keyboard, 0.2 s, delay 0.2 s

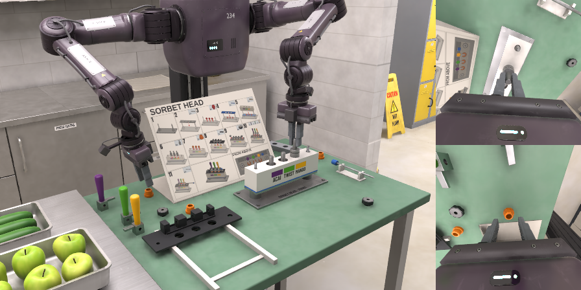R -234 544 1148, 17 98 12, -58 0 82, 42. L 232 456 1214, 0 100 0, 77 0 -64, 13. Base. Camera 604, -1 36 93, 100 2 0

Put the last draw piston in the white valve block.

L> f11 x13
